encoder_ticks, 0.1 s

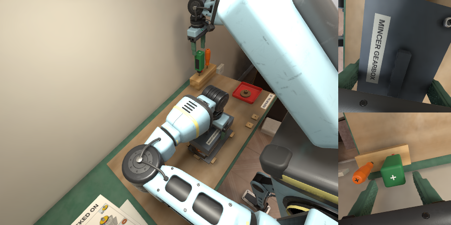R joints 125 27 -87 46 -88 102 -160, 655 -301 255, 0 0 -100, 0 100 0, 64. L joints 113 15 -93 112 87 -87 6, 380 -1 105, 0 0 -100, 100 -1 0, 98. Torso joints 425. Base. Camera 209 320 706, 51 -37 -78, -74 -65 -17
3476,2354,1053,2577,1045,3210,231,64,3335,2217,990,3319,3041,1055,2119,98,425,0,0,2048

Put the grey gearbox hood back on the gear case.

3447,2376,1052,2618,1041,3182,248,64,3334,2217,989,3320,3037,1057,2120,88,425,0,0,2048
